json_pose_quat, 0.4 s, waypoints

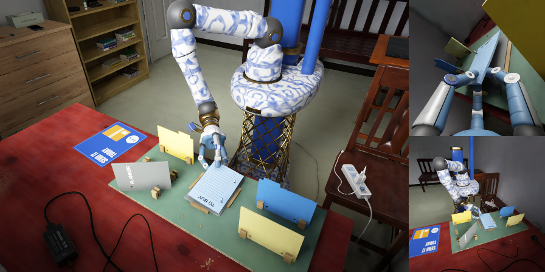R 517 42 807, 78 59 -21, -6 -26 -96, 15, tips 0 -5 146, 15 16 148, -16 11 147. Base. Camera 1037 323 1377, -67 -42 -61, -52 86 -2
{"arm": {"position": [0.517, 0.042, 0.807], "rotation": [0.536, -0.724, 0.286, -0.327], "gripper": 0.015, "thumb": [0.000, -0.005, 0.146], "index": [0.015, 0.016, 0.148], "middle": [-0.016, 0.011, 0.147]}, "base": [0.000, 0.000, 0.000]}

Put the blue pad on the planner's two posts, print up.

{"arm": {"position": [0.507, 0.035, 0.808], "rotation": [0.539, -0.723, 0.284, -0.326], "gripper": 0.041, "thumb": [0.000, -0.027, 0.146], "index": [0.029, 0.019, 0.146], "middle": [-0.029, 0.018, 0.146]}}
